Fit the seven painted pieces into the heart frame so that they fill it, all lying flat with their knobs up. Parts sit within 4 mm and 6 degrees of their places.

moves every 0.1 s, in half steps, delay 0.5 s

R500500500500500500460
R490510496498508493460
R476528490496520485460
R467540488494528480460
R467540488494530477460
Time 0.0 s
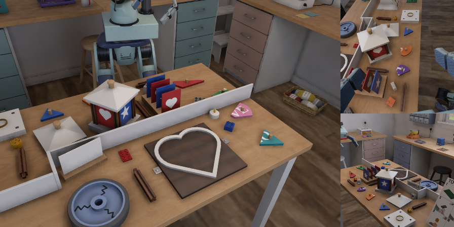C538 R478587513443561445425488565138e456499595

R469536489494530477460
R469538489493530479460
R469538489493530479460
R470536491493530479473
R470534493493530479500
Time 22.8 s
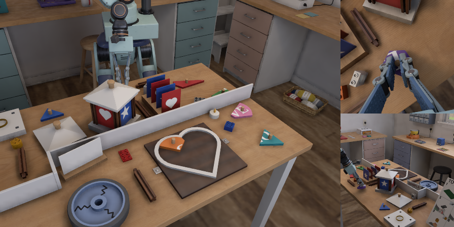C538 R455645494508587451401500484012e394524561

R568444433500494500500e515518447
R575460425e524524429
R574480421499496499500
R572494417497494500500
R568504410497494500500
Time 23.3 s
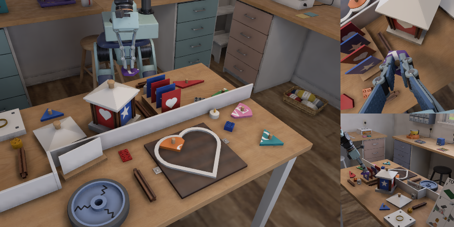C538 R466620484510587452402500480012e403514569

R565512407497496500500
R557518404497496500500
R552520400496496499500e543568424
R544520398496494499500
R535522395
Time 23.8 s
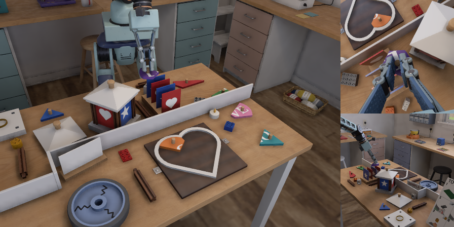C538 R486615463512587453403500475012e412524547

R525528394497496500500
R518540395497494500500
R507554401
R500568408496496499500
R496580427496496499500
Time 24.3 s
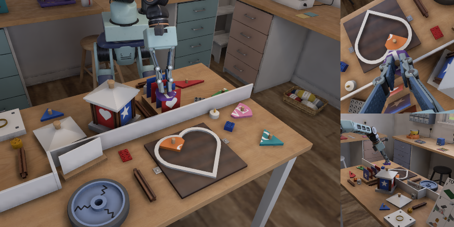C538 R500620437514587453404500470012e426542527

R494590444497496500500
R495582465
R494564483496498501500
R494534494
R496510499
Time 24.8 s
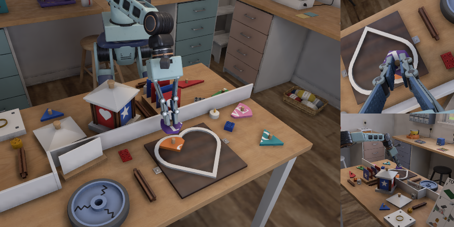C538 R503635413517587454406501466012e440565516

hold
hold
R500504500500502500500
R500508500
R500512500
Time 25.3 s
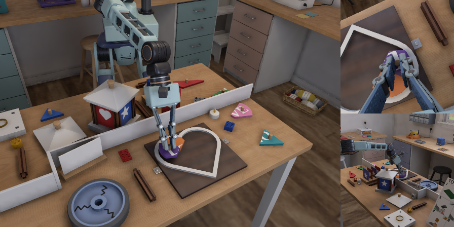C538 R503649408518586453407500464012e443575514

R500514500
R499512501
R496510504
R496508504
R497508500
R497506500
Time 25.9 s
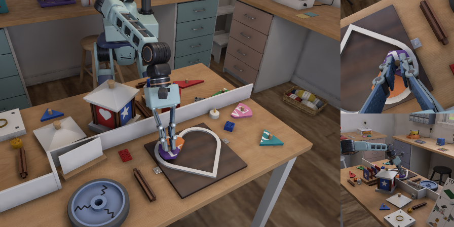C538 R502651408517587453406500465012e443576514

hold
hold
R497500500501500501516
hold
hold
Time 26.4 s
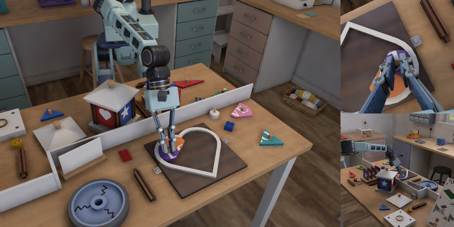C538 R502653408518586453406500465012e443576514

hold
hold
hold
R501488501500500500505
R503466506500498500500
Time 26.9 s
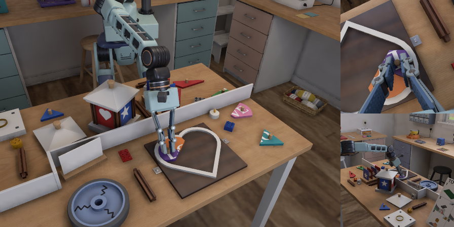C538 R502654408517587453406500465024e443577514

R507444521500490500500
R515434539500478500500
R522440558500468500500
R528454572501464499500
R532468582503462500500
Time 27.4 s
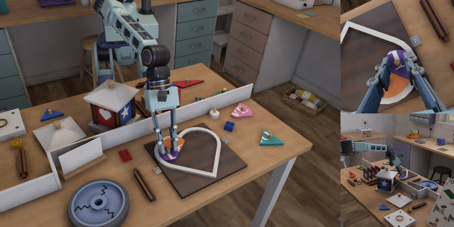C538 R502650409518587453407500464033e442575514

R535478587503462500500
R537486589503462500500
R537494589501462499500e459496510
R537498586501462499500e465502508
R537502589503462500500e472506506
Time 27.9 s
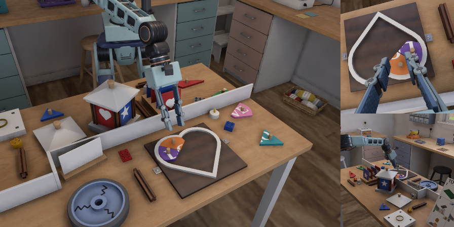C538 R508636425530587460420499440033e429562518

R537502589503462500500
R535504587503464500500
R537506589500462500500
R537508589500462500500
R537508589503464500500
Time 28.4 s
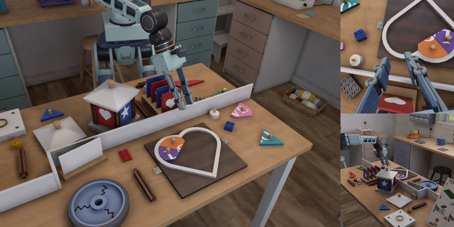C538 R516634446541586471442500418033e420560521

R537508586503464500500
R537508589503462500500
R537508586503462500500
R537510589500462500500
R535512587500464500500
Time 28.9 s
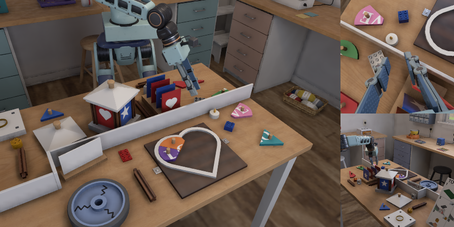C538 R527635473548587488476499403033e416561521

R535510587501464499500e521524487
R537510586503464500500e525528485
R535512584501464501500
R537512586500464500500
R537512586500464500500
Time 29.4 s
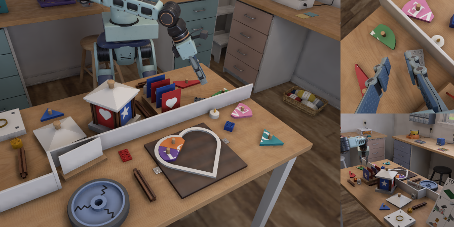C538 R536637497550587505511499401033e418565519

R535514584503464500500
R531518577503470500500
R523522559500480500500
R515518537500488500500
R506508514
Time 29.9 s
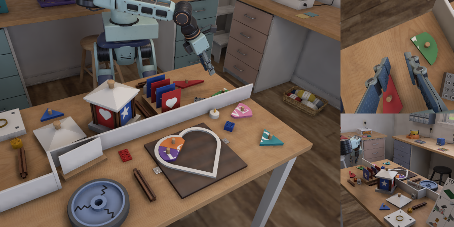C538 R545640520545587521544499410033e427570516

hold
hold
hold
B504499501
B514497502
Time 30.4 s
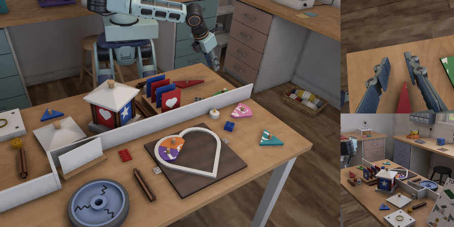C538 R551645534540587529558500419033e435573514

B529494505
B543492507
B553490509
B556489509
B556489510
B550491509
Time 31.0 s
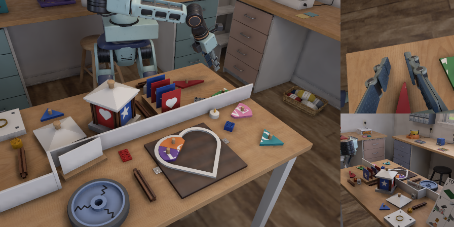C538 R551644532540587529558500419033e435573512

B539493507
B525495504
B510497502
hold
hold
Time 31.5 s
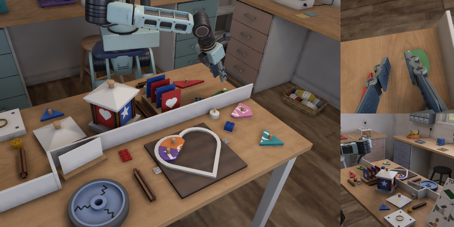C538 R556645505539587531561500421033e442574479

hold
hold
hold
R504518507
R509538514
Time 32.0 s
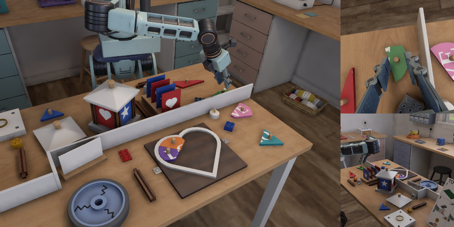C538 R557644497539587532562501422033e443574473

R509544514500498500500
R507538507
R503528503
R501516501
hold
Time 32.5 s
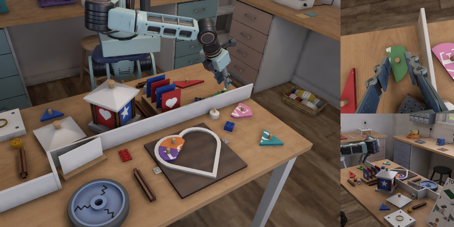C538 R558647498539587531562501422033e444575472

hold
R499500499500500500467
hold
hold
hold
